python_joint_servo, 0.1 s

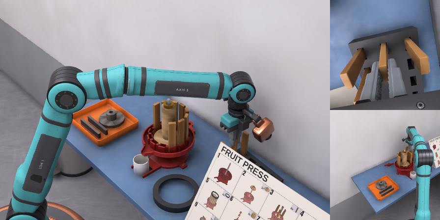R joints 17 17 80 0 83 60, 802 -223 126, 0 0 -100, 97 22 1, 11. Camera 114 -1301 1165, 30 75 -59, 93 -37 0
arm.servo_j([0.294, 0.302, 1.389, 0.006, 1.444, 1.051])
arm.gripper.move(0.011)

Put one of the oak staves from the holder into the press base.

arm.servo_j([0.293, 0.300, 1.357, 0.006, 1.478, 1.052])
arm.gripper.move(0.000)
